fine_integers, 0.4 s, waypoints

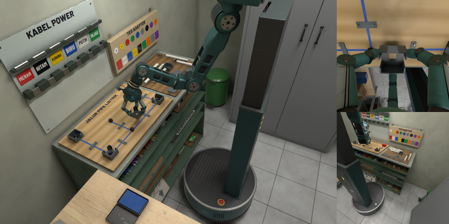R 438 262 956, 0 0 -100, -53 -85 0, 58, tips 0 -39 152, 33 19 152, -30 17 151. Base. Camera -208 988 1823, 38 -62 -68, -88 -47 -6
43803,26164,95631,-30194,8643,3,5835,0,-3922,15216,3315,1914,15186,-3025,1747,15119,0,0,0

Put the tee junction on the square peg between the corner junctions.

42865,32938,93394,-30226,8237,14,4362,0,-2435,14831,1714,513,14587,-1727,748,14618,0,0,-6
